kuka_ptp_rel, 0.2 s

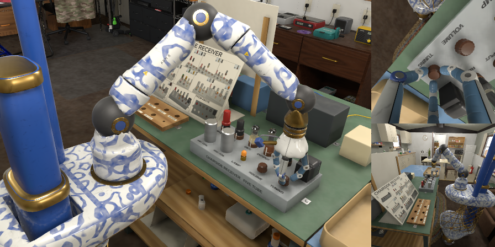R joints 13 43 -42 97 34 54 -83, 413 -317 884, 0 -1 -100, 97 26 0, 29, tips 0 -20 146, 21 12 146, -19 12 146. Torso joints 506. Base. Camera -355 -711 1528, 59 63 -51, 74 -67 3

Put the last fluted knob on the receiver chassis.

PTP_REL {A1 -1.92, A2 -2.78, A3 -1.96, A4 0.85, A5 -1.65, A6 2.23, A7 -2.51}
GRIP(42.5)
SET_thumb({thumb_x 0.0, thumb_y -7.7, thumb_z 0.0})
SET_index({index_x 5.1, index_y 3.3, index_z -0.1})
SET_middle({middle_x -5.5, middle_y 2.9, middle_z 0.0})
